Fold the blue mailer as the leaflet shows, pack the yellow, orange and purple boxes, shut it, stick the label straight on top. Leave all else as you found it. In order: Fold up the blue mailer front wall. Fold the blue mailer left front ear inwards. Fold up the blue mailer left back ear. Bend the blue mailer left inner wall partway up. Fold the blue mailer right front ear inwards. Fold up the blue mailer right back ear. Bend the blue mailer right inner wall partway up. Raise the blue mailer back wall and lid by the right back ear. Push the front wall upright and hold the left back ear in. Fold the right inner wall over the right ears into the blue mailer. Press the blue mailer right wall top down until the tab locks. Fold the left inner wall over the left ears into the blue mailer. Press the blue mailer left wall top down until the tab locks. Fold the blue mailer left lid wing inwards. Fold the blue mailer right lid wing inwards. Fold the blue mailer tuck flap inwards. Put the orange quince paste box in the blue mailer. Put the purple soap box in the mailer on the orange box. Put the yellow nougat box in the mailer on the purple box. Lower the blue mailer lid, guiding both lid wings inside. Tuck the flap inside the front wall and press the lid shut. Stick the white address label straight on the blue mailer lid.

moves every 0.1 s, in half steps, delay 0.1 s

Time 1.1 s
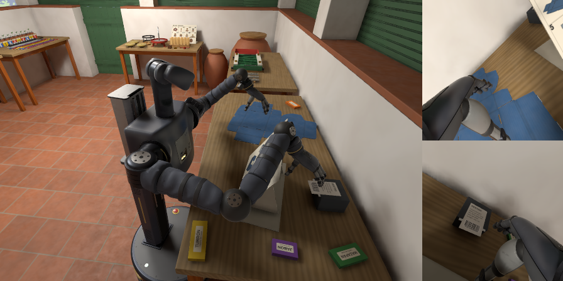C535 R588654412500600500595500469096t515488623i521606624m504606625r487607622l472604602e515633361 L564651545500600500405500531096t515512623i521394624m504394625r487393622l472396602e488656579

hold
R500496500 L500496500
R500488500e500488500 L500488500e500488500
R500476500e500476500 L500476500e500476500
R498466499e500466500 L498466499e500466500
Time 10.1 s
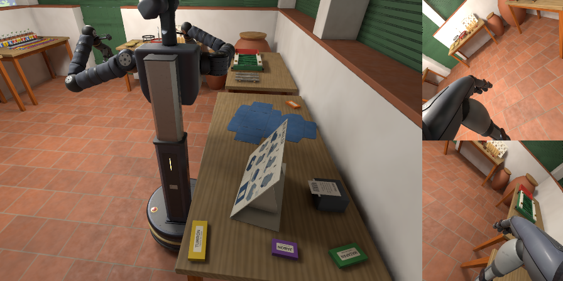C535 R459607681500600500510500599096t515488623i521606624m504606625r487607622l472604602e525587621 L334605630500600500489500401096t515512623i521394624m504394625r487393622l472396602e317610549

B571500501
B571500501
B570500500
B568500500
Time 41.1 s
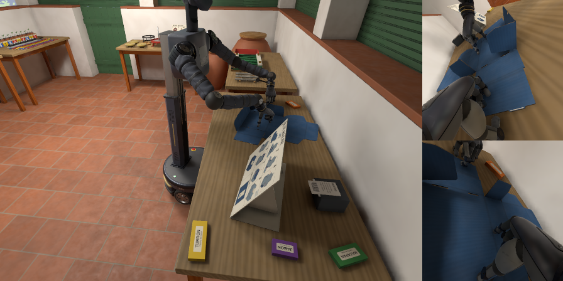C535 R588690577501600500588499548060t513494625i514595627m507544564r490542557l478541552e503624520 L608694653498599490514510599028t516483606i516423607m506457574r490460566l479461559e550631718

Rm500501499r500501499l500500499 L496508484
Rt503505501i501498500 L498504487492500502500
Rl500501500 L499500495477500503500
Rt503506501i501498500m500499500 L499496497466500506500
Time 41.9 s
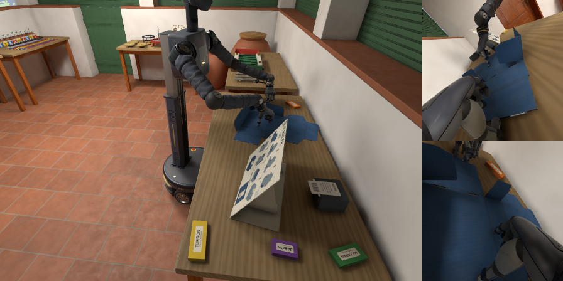C535 R588690577501600500588499548060t513494625i514594627m507544565r490542558l479541552e503624520 L607691651494592460513540591030t515485607i516423607m506457574r490460566l479461559e546635717

Rt503506501i501499500m500500502 L498476492469500505500t501497499
Rt502511502i501494501m500500499r499500500 L497468482479500504500e497502501
Rt503512502i501493501r500501498l500501499 L492458470
Rt503512502i501495501m500501498 L487456460502502501500t501497499
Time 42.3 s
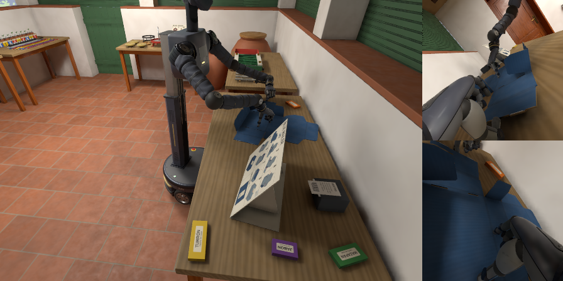C535 R588690577501600500588499548059t512494624i514592627m507544566r490542559l478540553e503624520 L606684650492583445511556582029t516484607i516423607m506457574r490460566l479461559e545637716

Rt503510502i501498500m500501498r500501498l500501498 L483462450509502501500
Rt503508502i501500500 L480476440514500499500t500497499
Rt503506502i501502500 L479498432520500498500
Rt504505502i502503500m500499501l501500501 L484502437520500498500t499500500
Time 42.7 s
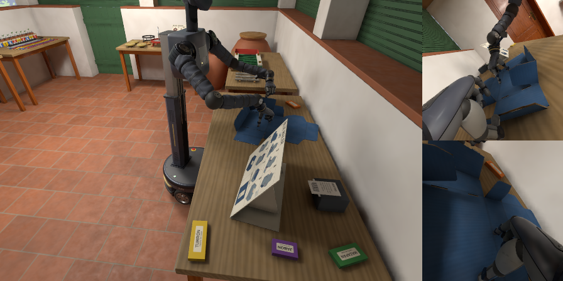C535 R588690577501600500588499548058t511495625i513591627m507545563r490543556l478542551e503624520 L603675641493588453512548587025t517479605i516423607m506457574r490460566l479461559e545635720

Rt504505501i502501500r500500501 L492484458517500498500t499503502
Rt504508502i502496501 L496460467513500501500t498506502
R497526501t503509502i501494501m500500499r500500499 L489442456509500501500e520474505
Rt503508502i501496501m500501499l500500499 L475444439507500500500
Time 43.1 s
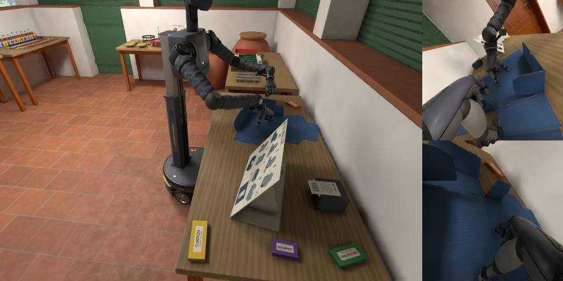C535 R588690577501600501588499548058t512496625i514593627m507544564r490543557l478542552e503624520 L600669632494593464513536592027t516482606i516423607m506457574r490460566l479461559e548632720

Rt503509502 L470454425
L469470419500500500500
Rt503510502i501495501m500500499 L471486423
Ri501494501 L485498454
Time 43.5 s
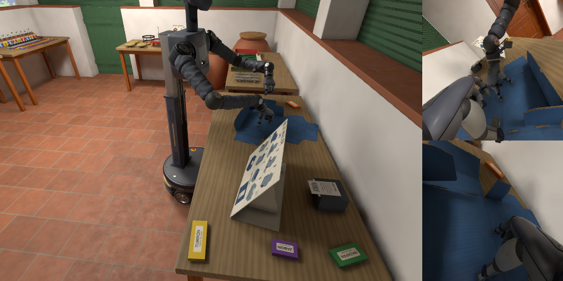C535 R588690577501600501588498548058t512496625i514593627m507545563r490543556l478542551e503624520 L592660616495594467513534593028t516483607i516423607m506457574r490460566l479461559e552630716

L511502513
L527506553
L529512561
L529516554
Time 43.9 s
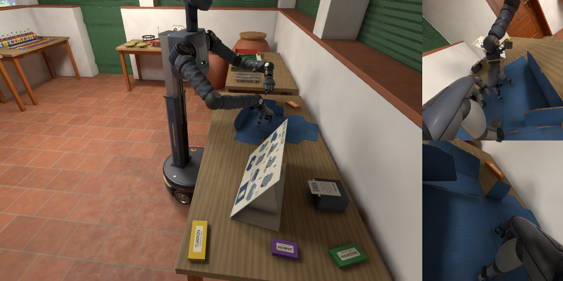C535 R588690577502600500588498548058t512496625i514592627m507545562r490543556l478542551e503624520 L594660620495594466513534593028t516483607i516423607m506457574r490460566l479461559e552630716

L526518547
Rt503510502i502496501 L526522547
L526528547
L524534546
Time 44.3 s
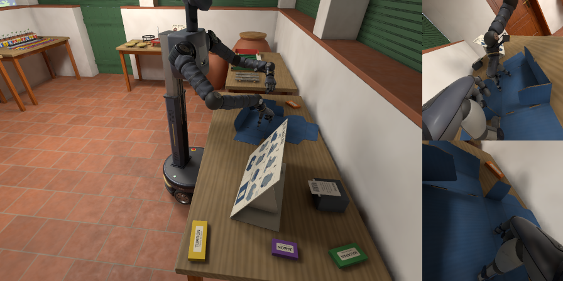C535 R588690577501600500588498548058t512496625i514592627m507545562r490543556l478542551e503624520 L599664631495594466513534593028t516483607i516423607m506457574r490460566l479461559e550629721

L524536546e494496510
L521516535
L511478516
L505460503
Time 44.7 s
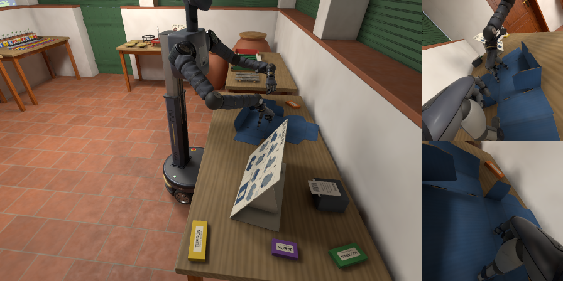C535 R588690577502600500588498548058t512495625i514592627m507545562r490543556l478542551e503624520 L603668640495594466513534593028t516483607i516423607m506457574r490460566l479461559e548628723

L504476500
L504496498
L504504498
hold
hold
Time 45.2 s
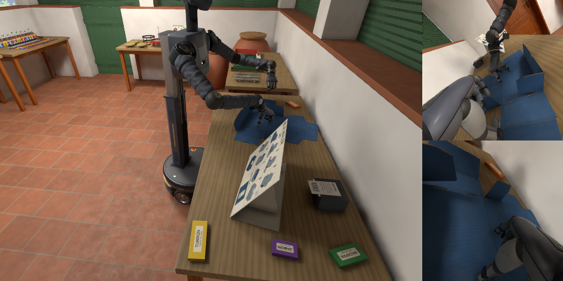C535 R588690577501600500588499548058t512496625i514592627m507545562r490543556l478542551e503624520 L603663640495594466513534593028t516483607i516423607m506457574r490460566l479461559e549626724

L510528518497500501500
L518554536
L520562544497498501500
L520560544497498501500
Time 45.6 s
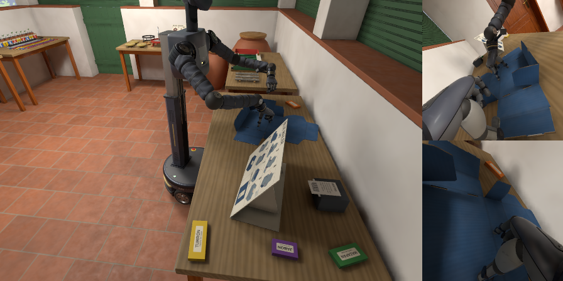C535 R588690577501600500588499548058t512496625i514592627m507545562r490543556l478542551e503624520 L605670645495594465513535593028t516483607i516423607m506457574r490460566l479461559e548628724

L518554536497500501500
L514546527497500501500
L508542510
L500540493
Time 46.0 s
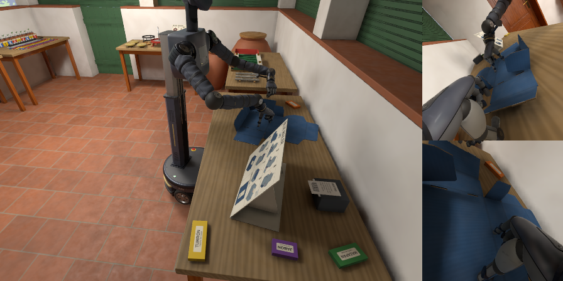C535 R588690577501600500588499548058t512496625i514592627m507545562r490543556l478542551e503624520 L608681652495593463512538592028t516483607i516423607m506457574r490460566l479461559e547631722

L490534466
L484522449e499510490
L483492453
L489466468
